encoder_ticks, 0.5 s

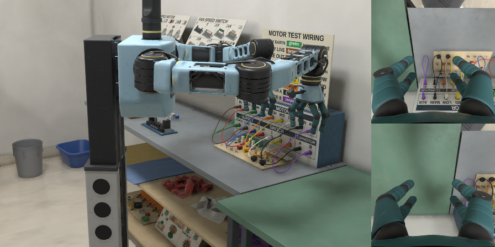R joints 88 20 -81 72 86 -98 -70, 551 -83 1048, 0 0 -100, -53 85 0, 69, tips 18 -43 131, 19 43 131, -19 43 131, -19 -43 131. L joints 80 40 -73 112 87 -103 12, 424 120 1047, 0 0 -100, -53 85 0, 70, tips 19 43 131, 19 -43 131, -19 -43 131, -19 44 131. Torso joints 747. Base. Camera 183 -1443 1437, -1 96 -27, 100 1 1
3052,2273,1129,2864,3022,939,1247,69,18,-43,131,19,43,131,-19,43,131,-19,-43,131,2957,2500,1221,3323,3033,878,2189,70,19,43,131,19,-43,131,-19,-43,131,-19,44,131,747,0,0,2048

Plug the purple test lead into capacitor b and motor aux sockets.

done
